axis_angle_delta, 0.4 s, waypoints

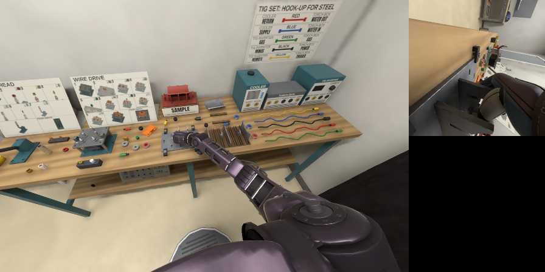R 635 -54 44, 83 -9 -56, 11 99 1, 17, tips 12 24 104, 20 53 105, 6 54 106, -8 35 50, -18 33 44. Base. Head -19 50. Camera 124 -27 637, 61 -21 -77, -33 -94 0

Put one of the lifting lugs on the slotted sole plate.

position: 0.0 0.0 0.3; gripper: 1.6; thumb: 0.0 0.1 0.0; index: 0.0 0.1 0.0; middle: -0.1 0.0 0.0; ring: 0.0 -0.1 0.5; little: 0.0 0.0 0.5
base: 0.0 0.0 0.0
